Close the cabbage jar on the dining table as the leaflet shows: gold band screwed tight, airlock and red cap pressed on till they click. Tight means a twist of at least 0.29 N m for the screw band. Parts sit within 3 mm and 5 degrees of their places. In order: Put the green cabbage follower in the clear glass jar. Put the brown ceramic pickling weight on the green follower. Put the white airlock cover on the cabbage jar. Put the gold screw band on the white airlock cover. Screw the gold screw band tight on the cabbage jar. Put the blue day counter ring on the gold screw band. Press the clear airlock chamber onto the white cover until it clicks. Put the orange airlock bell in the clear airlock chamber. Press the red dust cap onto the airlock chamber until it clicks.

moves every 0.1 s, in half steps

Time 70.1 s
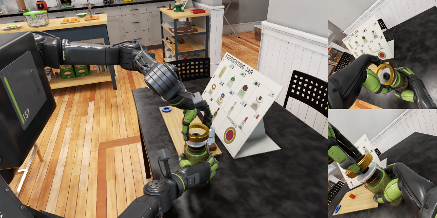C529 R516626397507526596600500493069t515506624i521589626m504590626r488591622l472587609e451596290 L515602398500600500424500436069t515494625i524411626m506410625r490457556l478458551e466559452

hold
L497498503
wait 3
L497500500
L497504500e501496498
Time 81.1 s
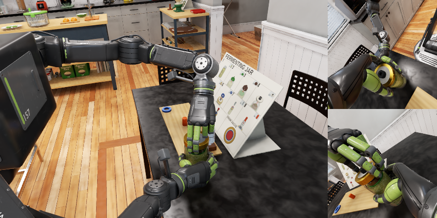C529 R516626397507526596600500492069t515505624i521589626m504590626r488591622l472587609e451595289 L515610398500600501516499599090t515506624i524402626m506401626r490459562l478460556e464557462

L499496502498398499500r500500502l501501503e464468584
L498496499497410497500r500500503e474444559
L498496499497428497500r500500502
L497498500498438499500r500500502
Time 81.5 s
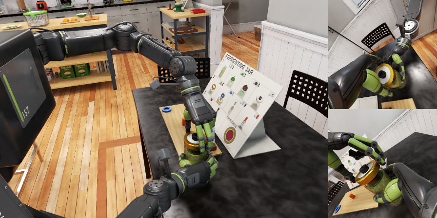C529 R516626397507526596600500492069t515505624i521589626m504590626r488591622l472587609e450595290 L515610398500600501456499590089t515506624i524402626m506401626r490459565l479461559e458547475

L496500502500440500500l500500501e501414493
L497498500500440500500e505416481
L499496502500442500500
L496498499499442502500
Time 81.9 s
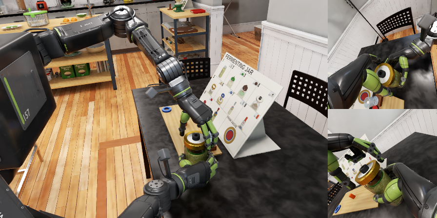C529 R516626397507526596600500492069t515505624i521589626m504590626r488591622l472587609e451596290 L515610398500600501422499562089t515506624i524402626m506401626r490459566l479461560e459534473

L498498499500434500500
L498498499498422499500
L498496499498412499500
L500496500500402500500e530508436
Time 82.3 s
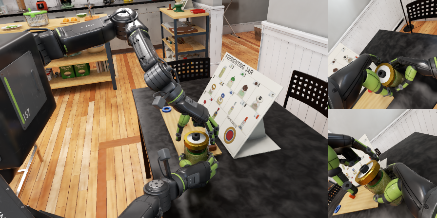C529 R516626397507526596600500493069t515506624i521589626m504590626r488591622l472587609e451595290 L515610398500600500400500508089t515506624i524402626m506401626r490459566l479461560e461535468

L500498497500396500500
L498498499501392498500e531512409
L497500500502390501500
L497500500502390501500
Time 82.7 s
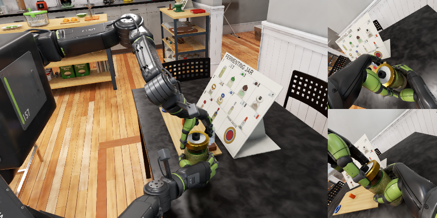C529 R516626397507526596600500493069t515506624i521589626m504590626r488591622l472587609e451596290 L515610398501600500425500434089t515506624i524402626m506401626r490459566l479461560e468538451

L496498499502398501500t500492500i500506500m500508500e515528413
L493498499502416501500t500488500i500510500m500511500
L494498501500440500500t500489500i500509500m500511500
L496500502499470502500t500497500i500502500m500505500
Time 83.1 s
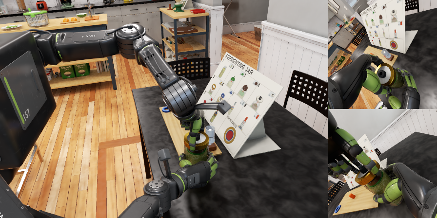C529 R516626397507526596600500493069t515505624i521589626m504590626r488591622l472587609e451595290 L515610398501600500471501404072t514496624i524409626m506410626r490459566l479461560e470543437

Lt501495501m500502500
L497500500500498500500t502485500i499505500m500507499r500500498l500499498
Lt502474498i499511500m500512498r500500497l501500497
Rt501528497m499491499 Lt502474498i499512500m500513498l501500497
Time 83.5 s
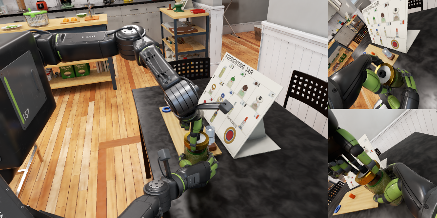C529 R516626397507526596600500493069t515506624i521589626m504590626r488591622l472587609e451595290 L515610398500600500472500404069t515494625i524409626m506410625r490459564l479461557e470544436

L499498502500508500500t502474497i499513500m500514498r500500497l501499497
L499498502500532500500r500500497l501500497
L499498502500558500500l500500498e497480541
L499498502500582500500i499513500r500500497l500500498
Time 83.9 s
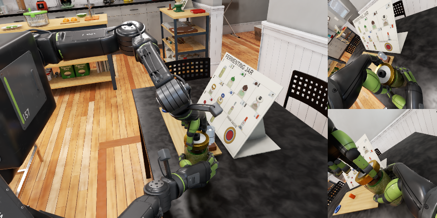C529 R516626397507526596600500493069t515506624i521589626m504590626r487591622l472587609e451596290 L515610398500600500445500417069t515494625i523410626m506411625r490460560l479461554e469541441

L499498502500598500500e488474574
L499500502500602500500r500499497l500499498
L499498502500604500500e477480585
L497498500500604500500
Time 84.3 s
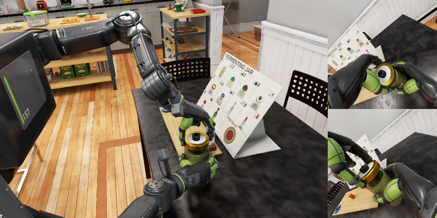C529 R516626397507526596600500492069t515506624i521589626m504590626r487591622l472587609e451595290 L515610398500600501402500479069t515494625i523410626m506411625r490459557l479460552e466536458

L497500500500602500500r500499499l500499499e469490578
L497498500499602502500
L496500499499598502500e477478540
L496500499499578502500t501475497r499499499l500499499
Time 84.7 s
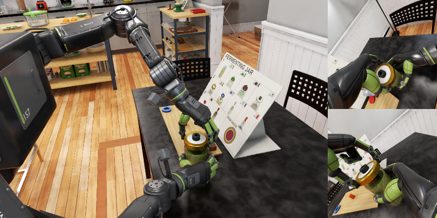C529 R516626397507526596600500492069t515505624i521589626m504590626r487591622l472587609e451595289 L515611398500600501413500549069t515493625i523409626m505410625r490458557l478459551e460533471

L496498499499562502500
L496498499499556502500
L497498500500554500500
L496498499500556500500e501554511
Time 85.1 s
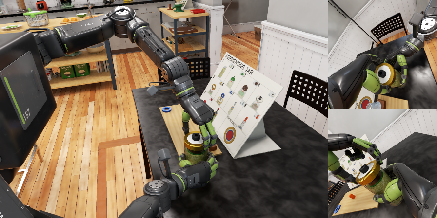C529 R516626397507526596600500492069t515505624i521589626m504590626r487591622l472587609e451595289 L515611398501600501440500580069t515494624i523409626m505410625r490457556l478458551e459534473

L496498499499558502500e501580511
L496498499499558502500e502590501
L496498499500558500500
L496498499500556500500t501476498
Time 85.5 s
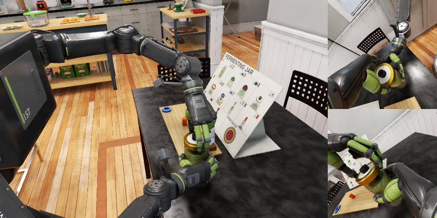C529 R516626397507526596600500492069t515505624i521589626m504590626r487591622l472587609e451595289 L515611398500600500479500598069t514494624i523410626m505410625r490457556l478458551e459550474

L496498499502550501500
L496498499502540501500
L496498499501532498500
L494498501501528498500t503475498
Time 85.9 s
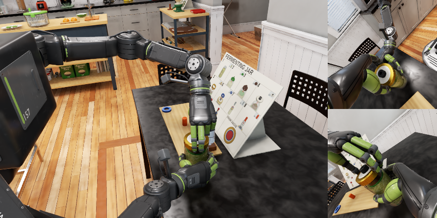C529 R516626397507526596600500492069t515505624i521589626m504590626r487591622l472587609e451595289 L515611398501600500507500600069t514494624i523410626m505411625r490457556l478458551e462554468

L494498501502526501500
L494498501502524501500
L496498499503524500500
L494500501503522500500t499474497
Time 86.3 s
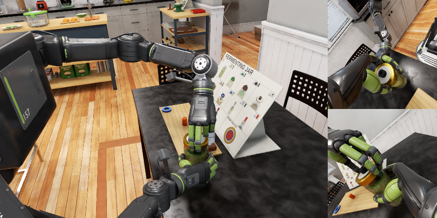C529 R515626397508526596600500492069t515505624i521589626m504590626r488590622l472587609e451595289 L515611398500600500524500597069t518495625i522410626m505412625r490457556l478458551e464555463

L494500501500516500500
L495498503500512500500
L493498502503512500500t496474497i501513500
L494498501503512500500
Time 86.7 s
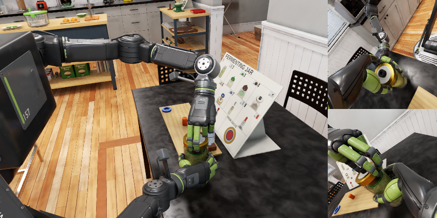C529 R515626397508526596600500491069t516505624i521589626m503589625r488590622l472587609e451596289 L515611398500600500531500595069t518494625i523410626m504412625r490457556l478458551e464556461

R497498500500500500500 L499498502500496500500t494474497
hold
hold
hold
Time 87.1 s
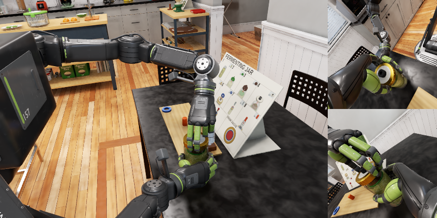C529 R515626397509526596600499490069t516505625i521589626m503589625r488590622l472587609e451596289 L515611398500600499527501596069t516494624i524410626m504411625r490457556l478458551e464556462

hold
L499498502500508500500t495475497i499512500m503513498
Rt499529497m501492499 L497498503498512499500
L497498500498514499500t494476497
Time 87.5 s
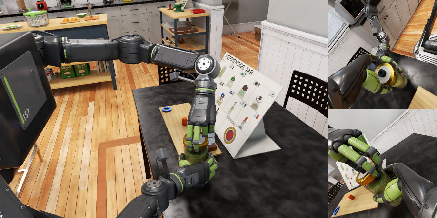C529 R515626397510526596600499490069t516505625i521589626m504589625r488590622l472587609e451596290 L515611398500600499531501595069t517494624i524410626m505411625r490457556l478458551e464556461

L496498502500514500500
Lt492477498m502512499
R500496500
Lt491478498m503512499
Rt498529497 Lt491476497
L497498500t494482499i499509501m501510499
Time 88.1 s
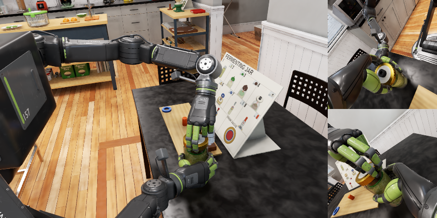C529 R515626397510526596599500490069t516505625i521589626m504589625r488590622l472587609e451596290 L515611398500600499535501594069t517494625i524410626m505411625r490457556l478458551e465556459

Lt497494500i500503500m501503500
L497498500500502500500t500501500i500499500m500499500
L497498500500500500500t500503500i500497500m500497500
L496494502t500505500i500495500m500495500
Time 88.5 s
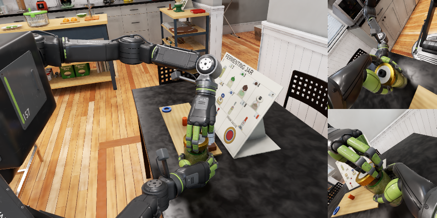C529 R515626397509526596600500491069t515505625i521589626m504589625r488590622l472587609e451595290 L515611398500600499534501594074t518497625i524407626m504408626r490457556l478458551e465556459

L497482500500502500500t498511500i500492500m501490500r500500503l500502504
L499466502500504500500t498508500i500495500m502493500r500501504l500501503
L499450502500504500500r500502507l501502506
L496442505t499495500i500506500m501506500r500502507l501501506
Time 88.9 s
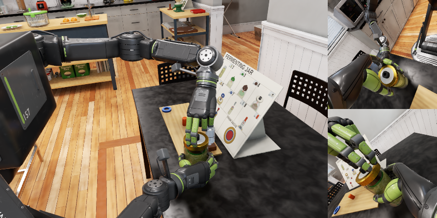C529 R515626397509526596600500491069t515505625i521589626m504589625r488590622l472587609e451595289 L515603398500600499536501593090t516505625i524401626m506401626r490459562l478460556e465553460

L494452513500492500500t499489500i500511500m500511500l501501505e497472519
L494468526500484500500t499489500i500511500m500511500
Rt498528497i501488500 L491480542500478500500t499499500i500499500m500501500
L489486554500472500500t500491500i500504500m500505499r500500499l500500499
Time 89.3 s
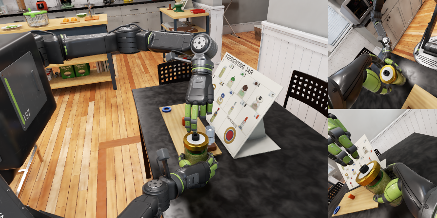C529 R515626397509526596600500491069t515505625i521589626m504590625r488590622l472587609e451596289 L514597405500600499524500597072t515496625i524409626m506410626r490460566l479461559e463549467

L486494564500468500500t500499500i500501500m500501500r501500500l501500500
L485498568497466500500t501489500i499507500m500507500r500500499l500500499
L484502570499466502500t500501499i500501499m500501500r500500501l500500501e455494567
L485506568500466500500t500494499i500503499m500505499r500500499l500500499
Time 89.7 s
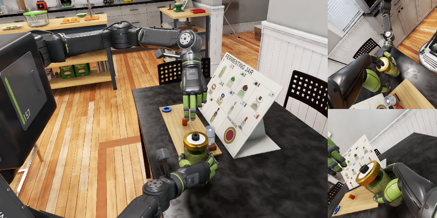C529 R515626397509526596600500491069t515505625i521589626m504590625r488590622l472587609e451595289 L511597419500600499499501600060t515489625i523415625m506415625r490460565l478461559e453548483

L486508569500466500500t499504500i500499500m500498500r500500501l500500501
L486510569500464500500
L485510568500464500500t500504500
L483512567500466500500
